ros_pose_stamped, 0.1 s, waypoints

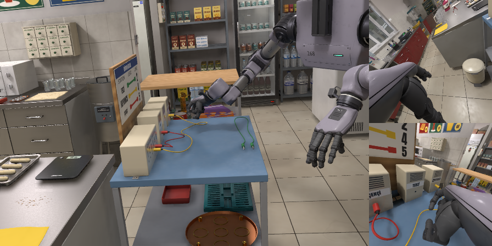R 341 -577 87, 41 -13 -90, -7 -99 11, 11, tips 16 28 108, 23 65 109, 5 44 74, -11 40 66, -27 38 59. L 412 290 186, 0 0 -100, -100 0 0, 96, tips 15 12 123, 26 -105 124, 5 -106 125, -16 -106 122, -40 -102 103. Base. Camera 1168 897 596, -45 -84 -30, -87 49 -9
right_pose: {position: {x: 0.3413, y: -0.5770, z: 0.0868}, orientation: {x: 0.975, y: -0.023, z: 0.213, w: 0.064}}
right_gripper: {position: 0.0107}
right_thumb: {thumb_x: 0.0157, thumb_y: 0.0285, thumb_z: 0.1085}
right_index: {index_x: 0.0225, index_y: 0.0648, index_z: 0.1094}
right_middle: {middle_x: 0.0050, middle_y: 0.0435, middle_z: 0.0739}
right_ring: {ring_x: -0.0113, ring_y: 0.0402, ring_z: 0.0658}
right_little: {little_x: -0.0271, little_y: 0.0376, little_z: 0.0592}
left_pose: {position: {x: 0.4124, y: 0.2897, z: 0.1861}, orientation: {x: 0.707, y: -0.707, z: -0.001, w: 0.000}}
left_gripper: {position: 0.0960}
left_thumb: {thumb_x: 0.0150, thumb_y: 0.0120, thumb_z: 0.1231}
left_index: {index_x: 0.0259, index_y: -0.1054, index_z: 0.1244}
left_middle: {middle_x: 0.0050, middle_y: -0.1062, middle_z: 0.1253}
left_ring: {ring_x: -0.0161, ring_y: -0.1063, ring_z: 0.1217}
left_little: {little_x: -0.0397, little_y: -0.1020, little_z: 0.1032}
base: {forward: 0.0000, left: 0.0000, turn_left: 0.000}

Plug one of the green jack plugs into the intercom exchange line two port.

right_pose: {position: {x: 0.3438, y: -0.5324, z: 0.0783}, orientation: {x: 0.973, y: 0.059, z: 0.219, w: 0.030}}
right_gripper: {position: 0.0113}
right_index: {index_x: 0.0226, index_y: 0.0650, index_z: 0.1091}
right_middle: {middle_x: 0.0050, middle_y: 0.0430, middle_z: 0.0738}
right_ring: {ring_x: -0.0114, ring_y: 0.0405, ring_z: 0.0655}
right_little: {little_x: -0.0274, little_y: 0.0377, little_z: 0.0588}
left_pose: {position: {x: 0.4124, y: 0.2894, z: 0.1861}, orientation: {x: 0.707, y: -0.707, z: 0.000, w: 0.000}}
base: {forward: -0.0002, left: 0.0001, turn_left: -0.001}
